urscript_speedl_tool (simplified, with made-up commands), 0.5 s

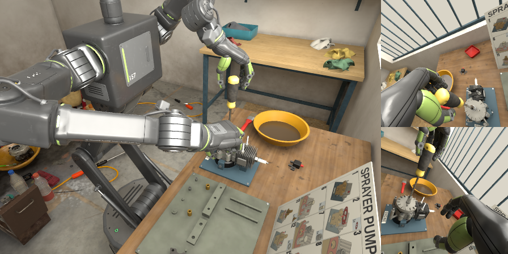R 77 432 481, 18 94 30, 84 -31 45, 46, tips 15 16 124, 23 77 125, 6 77 125, -10 40 66, -22 39 59. L 121 335 655, 0 100 1, -100 0 -5, 46, tips 15 -16 124, 21 -77 126, 4 -77 126, -13 -78 121, -28 -80 109. Base. Camera 1476, -1 60 80, 100 2 0

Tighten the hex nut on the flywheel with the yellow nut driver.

right: speedl(in_tool([0.000, 0.000, 0.000, 0.00, 0.00, 0.00]), a=5)
right: rq_move(132)
right: set_thumb([0.000, 0.000, 0.000])
right: set_index([0.000, 0.000, 0.000])
right: set_middle([0.000, 0.000, 0.000])
right: set_ring([0.000, 0.000, 0.000])
right: set_little([0.000, 0.000, 0.000])
left: speedl(in_tool([0.002, 0.002, 0.000, 0.00, 0.00, 0.00]), a=5)
left: rq_move(152)
left: set_thumb([-0.001, -0.011, 0.000])
left: set_index([-0.001, 0.013, -0.002])
left: set_middle([0.001, 0.011, -0.002])
left: set_ring([0.000, 0.009, 0.000])
left: set_little([0.000, 0.009, -0.001])
set_base([0.000, 0.000, 0.000])
